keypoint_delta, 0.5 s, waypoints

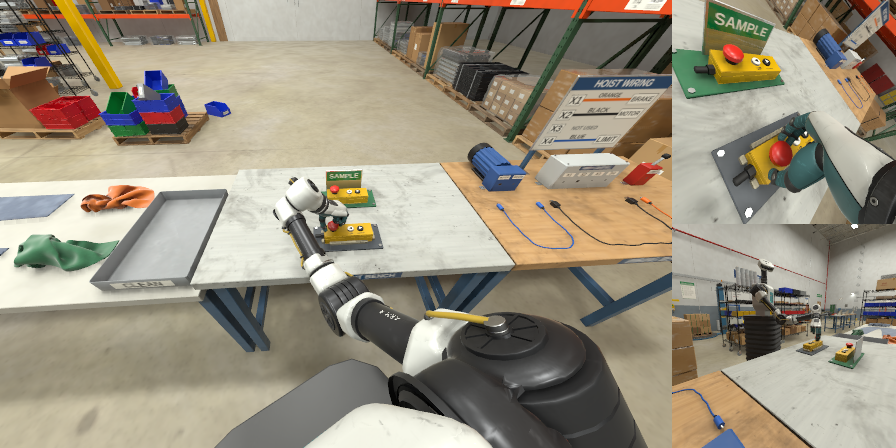R -11 571 558, 0 100 0, 82 0 58, 44, tips 15 16 125, 24 75 125, 6 76 125, -10 42 57, -22 41 51. Base. Head -30 45. Camera 648, 0 71 70, 100 0 0

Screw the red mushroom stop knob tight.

R501500501561500469438499531t500499500i500502500m500502500r500499507l501498507 B500500500 E501500
